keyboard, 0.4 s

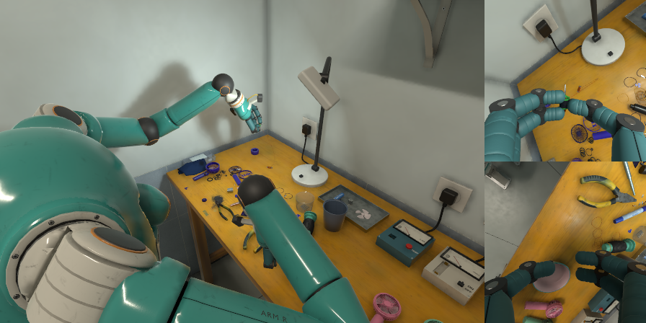R 55 568 482, 20 95 24, 26 -28 92, 24, tips 0 -21 129, 12 20 130, -12 20 130. L 38 476 993, 49 80 34, 2 37 -93, 2, tips 0 12 129, 12 -8 130, -12 -8 130. Camera 690, -3 54 84, 100 5 0

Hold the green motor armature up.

L> d40 r47 w25 i3 l5 x2
